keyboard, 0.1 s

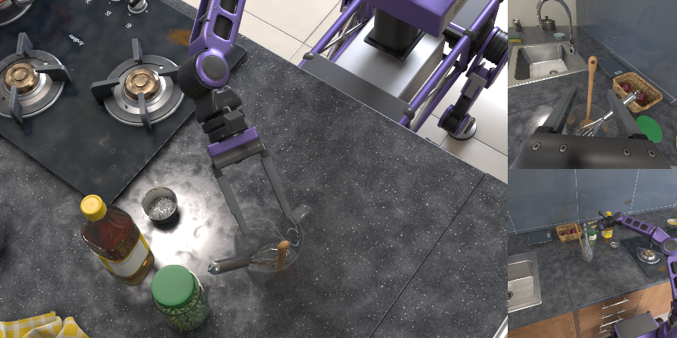R -94 1113 492, 35 44 -83, -92 -1 -40, 60. Camera 2243, -9 88 46, 100 10 0

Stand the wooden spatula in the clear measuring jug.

> a7 r5 w15 i3 j1
